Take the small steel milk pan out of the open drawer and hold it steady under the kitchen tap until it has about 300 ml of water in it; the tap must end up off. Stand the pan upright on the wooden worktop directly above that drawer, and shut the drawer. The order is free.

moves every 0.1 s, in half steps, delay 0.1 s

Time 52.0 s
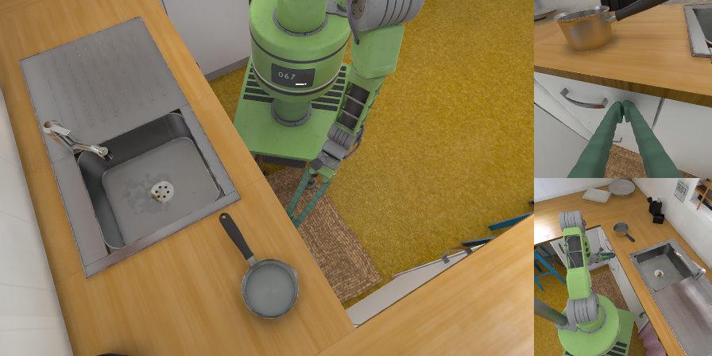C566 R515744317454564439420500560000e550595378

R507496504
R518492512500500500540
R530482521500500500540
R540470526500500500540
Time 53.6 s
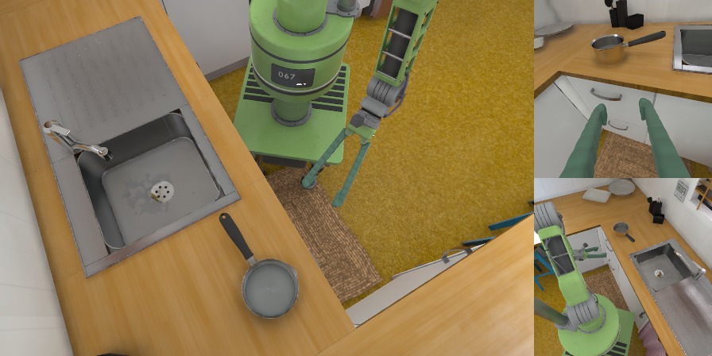C566 R537716331455565439420500560077e563569402

R500500500
hold
hold
hold
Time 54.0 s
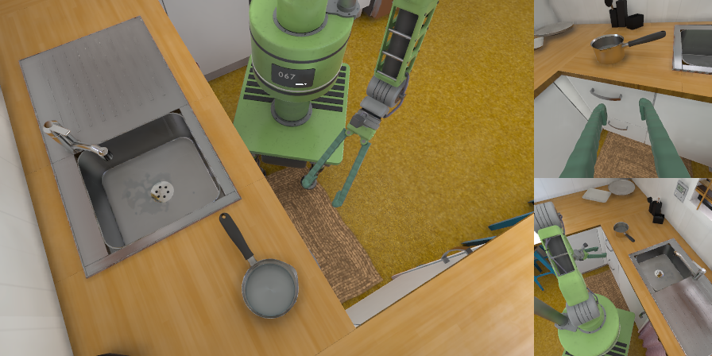C566 R537716331454565439420500560077e563569402

hold
hold
hold
hold
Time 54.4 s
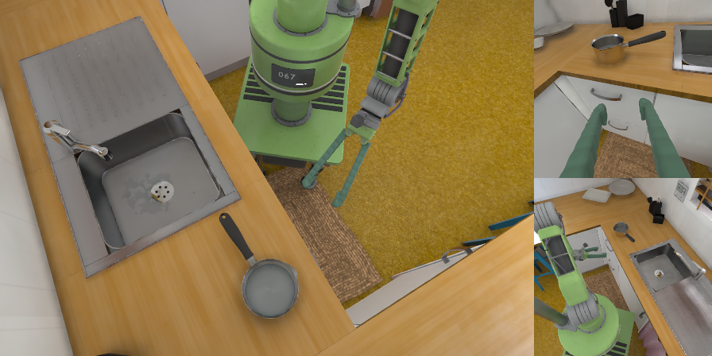C566 R537716331454565439420500560077e563569402

hold
hold
hold
hold
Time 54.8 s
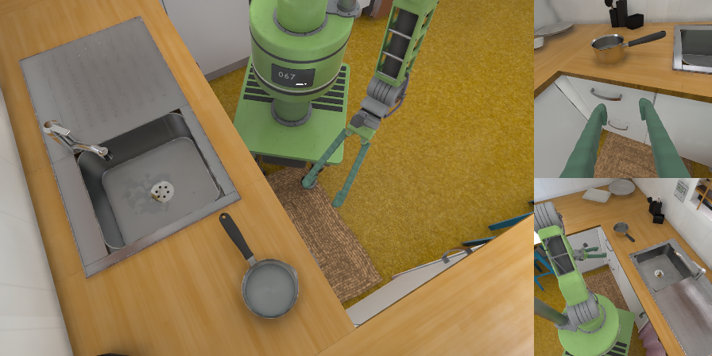C566 R537716331454565439420500560077e563569402

done
